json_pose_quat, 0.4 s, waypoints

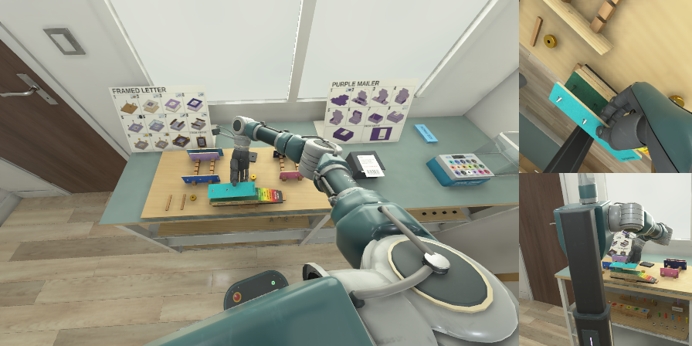R 473 -38 887, -93 32 -19, 24 14 -96, 0, tips 15 41 124, 21 56 125, 4 54 125, -12 50 121, -28 52 109. Base. Head -18 56. Camera 122 -25 1467, 53 -17 -83, -31 -95 0
{"arm": {"position": [0.473, -0.038, 0.887], "rotation": [0.555, -0.575, -0.514, 0.313], "gripper": 0.000, "thumb": [0.015, 0.041, 0.124], "index": [0.021, 0.056, 0.125], "middle": [0.004, 0.054, 0.125], "ring": [-0.012, 0.050, 0.121], "little": [-0.028, 0.052, 0.109]}, "base": [0.000, 0.000, 0.000], "head": [-0.319, 0.977]}

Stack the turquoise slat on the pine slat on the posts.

{"arm": {"position": [0.472, -0.039, 0.875], "rotation": [0.518, -0.602, -0.539, 0.280], "thumb": [0.014, 0.056, 0.118], "index": [0.020, 0.047, 0.122], "middle": [0.004, 0.051, 0.124], "ring": [-0.012, 0.047, 0.120]}}
